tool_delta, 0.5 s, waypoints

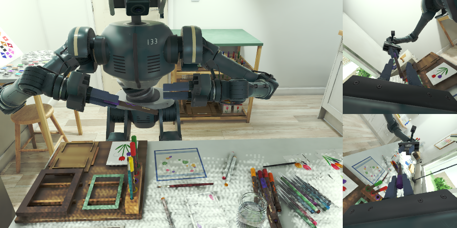R -162 313 651, 94 32 8, 32 -86 -40, 15. L -12 304 698, -100 1 -4, -1 83 56, 34. Base. Camera 601, 0 48 88, 100 0 0

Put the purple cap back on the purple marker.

R443500512556482470485 L500500500500500500500 B500500500
